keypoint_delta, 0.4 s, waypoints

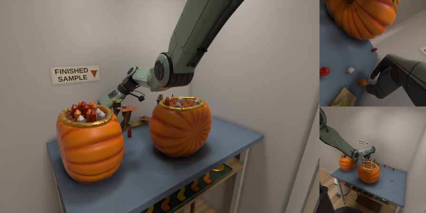R -252 348 833, -25 91 34, -81 0 -59, 8, tips 19 37 148, 21 76 150, 8 52 89, -13 49 79. Base. Camera 414, 1 31 95, 100 -2 0

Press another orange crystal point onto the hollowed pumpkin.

R497519500504499503496499497t500497500i500503500m500500500r500500500 B500500500
